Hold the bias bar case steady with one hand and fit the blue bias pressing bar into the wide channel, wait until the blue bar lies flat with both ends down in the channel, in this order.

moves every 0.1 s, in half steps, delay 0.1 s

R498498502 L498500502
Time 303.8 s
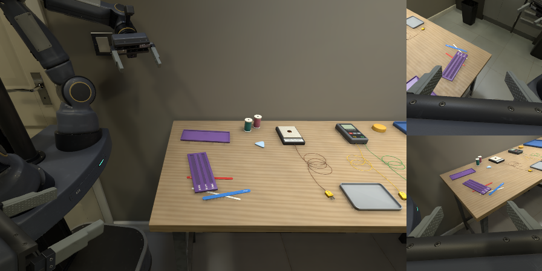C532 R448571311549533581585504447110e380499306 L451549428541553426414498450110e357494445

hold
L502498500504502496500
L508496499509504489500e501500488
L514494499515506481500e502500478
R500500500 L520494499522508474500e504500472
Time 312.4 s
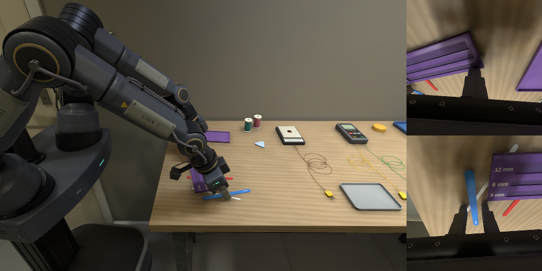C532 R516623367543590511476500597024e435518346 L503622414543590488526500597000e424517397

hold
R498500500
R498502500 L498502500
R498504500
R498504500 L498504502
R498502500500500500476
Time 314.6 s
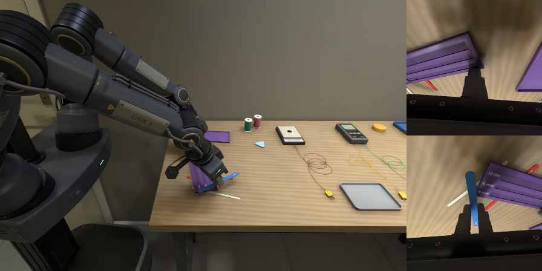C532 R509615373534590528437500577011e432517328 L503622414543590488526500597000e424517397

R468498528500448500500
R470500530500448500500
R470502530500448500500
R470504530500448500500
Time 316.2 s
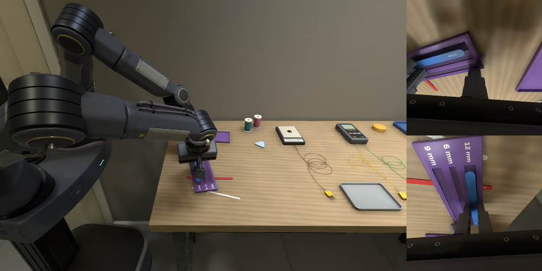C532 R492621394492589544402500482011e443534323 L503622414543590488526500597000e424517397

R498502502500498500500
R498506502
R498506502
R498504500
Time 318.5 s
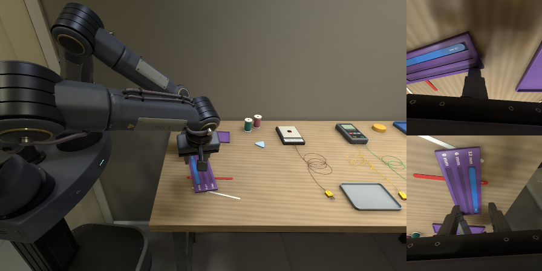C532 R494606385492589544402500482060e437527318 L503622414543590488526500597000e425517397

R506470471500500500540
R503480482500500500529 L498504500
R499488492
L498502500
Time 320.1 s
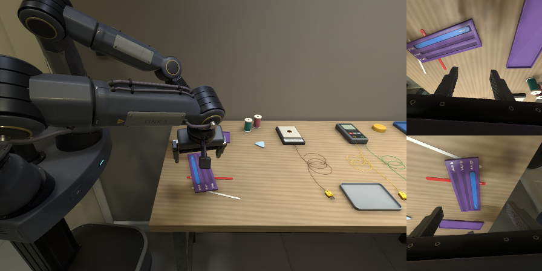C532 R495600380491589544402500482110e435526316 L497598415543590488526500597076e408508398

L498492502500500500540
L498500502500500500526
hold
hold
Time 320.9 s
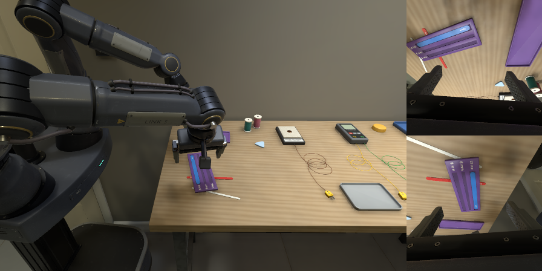C532 R495600380492589544402500482110e435526316 L497598415543590488526500597109e407508398

hold
hold
hold
hold
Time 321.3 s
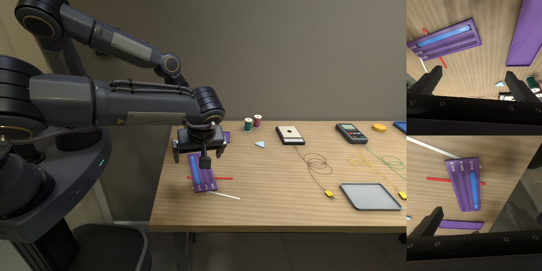C532 R495600380492589544402500482110e435526316 L497598415543590488526500597109e407508398

done
